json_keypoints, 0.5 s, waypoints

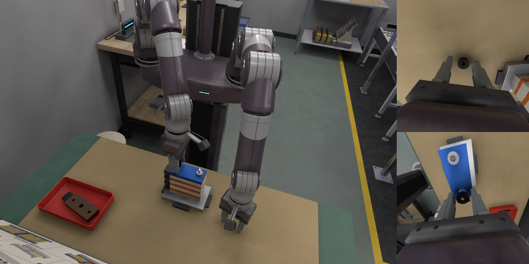R 425 78 166, 0 -1 -100, 100 -2 0, 38. L 486 294 37, 0 0 -100, -28 -96 0, 48. Base. Camera 926 283 784, -72 -21 -66, -32 94 6
{"right": {"points": [425.5, 79.1, 285.5, 396.5, 78.9, 165.6, 454.0, 78.0, 165.5]}, "left": {"points": [486.3, 293.9, 156.6, 476.8, 261.8, 36.5, 495.8, 326.7, 36.7]}, "base": [0.0, 0.0, 0.000]}

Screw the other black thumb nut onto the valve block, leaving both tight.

{"right": {"points": [424.9, 78.6, 285.9, 413.9, 51.6, 166.0, 435.8, 104.8, 165.8]}, "left": {"points": [485.3, 293.3, 145.8, 483.0, 284.0, 25.8, 488.6, 303.2, 25.8]}}
